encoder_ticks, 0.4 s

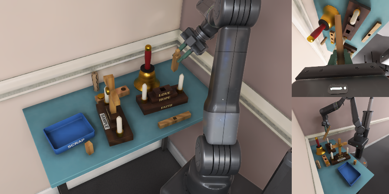R joints 46 31 78 39 81 32, 448 -279 250, 39 50 -77, -91 8 -41, 21. Torso joints 449. Camera -128 536 971, 49 -53 -70, -72 -70 3
2576,2397,2935,2495,2965,2410,21,449

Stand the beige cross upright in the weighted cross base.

2565,2433,2901,2555,3051,2575,11,449
